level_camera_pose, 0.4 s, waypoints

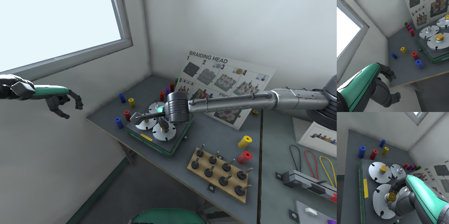R -19 379 288, 0 100 -1, -27 1 96, 19, tips 12 30 124, 24 64 124, 6 64 124, -10 43 56, -22 42 51. L -381 311 318, 0 100 0, -28 0 -96, 38, tips 15 -20 124, 24 -73 125, 6 -73 126, -10 -40 66, -21 -39 60. Base. Head 1 36. Camera 468, 0 71 71, 100 0 0
R495595322500600499473501596019t500500500i500500500m500500500r500500500l500500500 L405578329500600500472500404038t500500500i500500500m500500500r500500500l500500500 B500500500 E500500

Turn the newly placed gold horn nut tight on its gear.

R494595323500600500515500599002t509523492i499492498m499489495 L404578330500600500472500404038 E501500
